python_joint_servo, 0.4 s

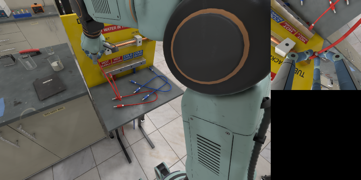R joints -9 7 82 -6 56 -90, 561 72 1161, 43 1 -90, -18 98 -8, 12, tips 0 -17 147, 11 9 145, -8 9 143. Torso joints 214. Base. Head -31 46. Camera 44 168 1462, 59 -36 -72, -52 -86 0
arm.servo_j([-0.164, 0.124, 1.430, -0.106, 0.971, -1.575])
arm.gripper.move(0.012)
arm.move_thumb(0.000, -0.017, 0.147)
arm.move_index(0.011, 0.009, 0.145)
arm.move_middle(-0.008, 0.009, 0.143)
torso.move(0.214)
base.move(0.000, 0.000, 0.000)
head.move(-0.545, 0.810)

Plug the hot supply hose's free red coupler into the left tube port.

arm.servo_j([-0.163, 0.136, 1.411, -0.104, 0.977, -1.577])
arm.gripper.move(0.000)
arm.move_thumb(0.000, -0.001, 0.139)
arm.move_index(-0.002, -0.002, 0.135)
arm.move_middle(0.002, -0.002, 0.136)
